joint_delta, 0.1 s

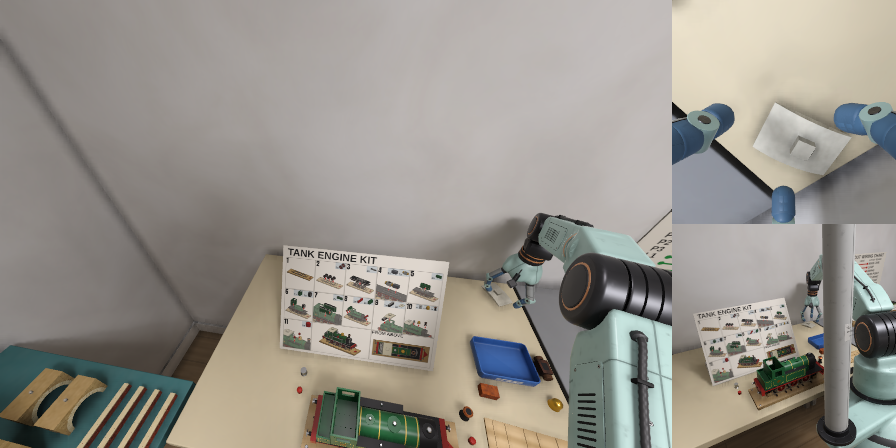R joints 20 54 55 4 64 -42, 602 -228 68, -1 1 -100, 94 35 -1, 75, tips 0 -45 146, 39 23 146, -39 22 146. Torso joints 256. Base. Camera 59 223 716, 77 12 -63, 16 -99 0

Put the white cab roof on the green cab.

R506541437499515466499t500500500i500500500m500501500 B500500500
